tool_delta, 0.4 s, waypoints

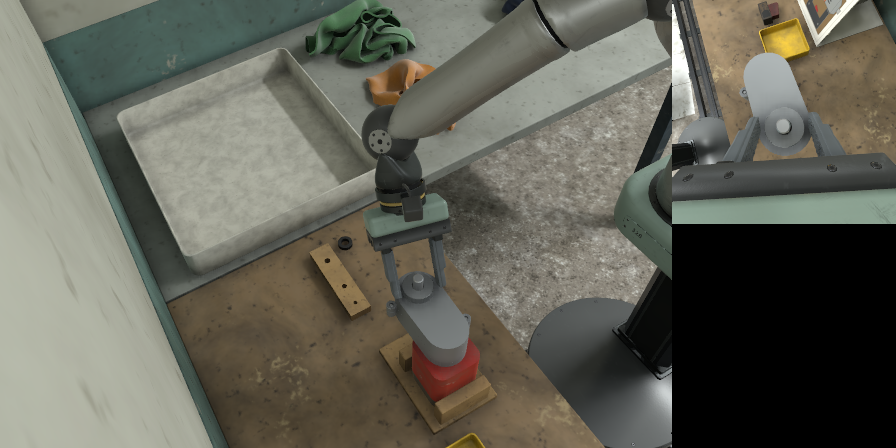R 51 787 494, 14 84 -52, -97 0 -25, 56. Camera 987, -7 79 61, 100 9 0

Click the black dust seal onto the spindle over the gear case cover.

R506503467496500506500
